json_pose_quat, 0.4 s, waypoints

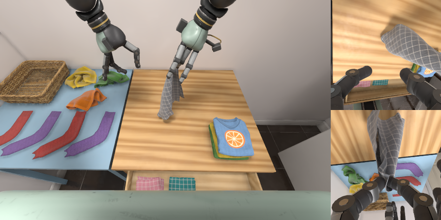R 554 -39 1141, 2 44 -90, -100 6 0, 0, tips 0 -9 146, 23 78 145, 0 7 148, -23 78 145. L 558 135 1121, -3 -36 -93, 14 -93 35, 40, tips 0 30 145, 23 -102 129, 0 -28 147, -23 -102 129. Base. Head 0 54. Camera 128 0 1444, 58 0 -82, 0 -100 0
{"right": {"position": [0.554, -0.039, 1.141], "rotation": [0.161, -0.669, 0.709, 0.155], "gripper": 0.000, "thumb": [0.000, -0.009, 0.146], "index": [0.023, 0.078, 0.145], "middle": [0.000, 0.007, 0.148], "ring": [-0.023, 0.078, 0.145]}, "left": {"position": [0.558, 0.135, 1.121], "rotation": [0.181, 0.981, 0.065, -0.028], "gripper": 0.040, "thumb": [0.000, 0.030, 0.145], "index": [0.023, -0.102, 0.129], "middle": [0.000, -0.028, 0.147], "ring": [-0.023, -0.102, 0.129]}, "base": [0.000, 0.000, 0.000], "head": [0.001, 0.950]}

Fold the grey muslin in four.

{"right": {"position": [0.550, -0.046, 1.153], "rotation": [0.132, -0.680, 0.710, 0.127], "thumb": [0.000, 0.002, 0.141], "middle": [0.000, -0.011, 0.140]}, "left": {"position": [0.553, 0.147, 1.105], "rotation": [0.223, 0.954, 0.191, -0.060], "index": [0.023, -0.102, 0.130], "ring": [-0.023, -0.103, 0.129]}, "head": [0.003, 0.950]}
